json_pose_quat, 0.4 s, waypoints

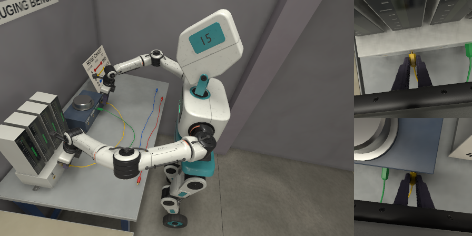R 625 -264 61, 22 -3 -98, -6 -100 2, 16. L 652 235 60, 33 -2 -94, -6 -100 0, 16. Base. Camera 239 716 946, -9 -72 -69, -98 -4 18
{"right": {"position": [0.625, -0.264, 0.061], "rotation": [0.014, 0.993, -0.030, 0.110], "gripper": 0.016}, "left": {"position": [0.652, 0.235, 0.060], "rotation": [0.006, 0.985, -0.030, 0.168], "gripper": 0.016}, "base": [0.000, 0.000, 0.000]}

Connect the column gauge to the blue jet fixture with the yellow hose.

{"right": {"position": [0.641, -0.265, 0.059], "rotation": [0.008, 0.993, -0.031, 0.117], "gripper": 0.000}, "left": {"position": [0.670, 0.234, 0.060], "rotation": [0.005, 0.984, -0.023, 0.176], "gripper": 0.000}}
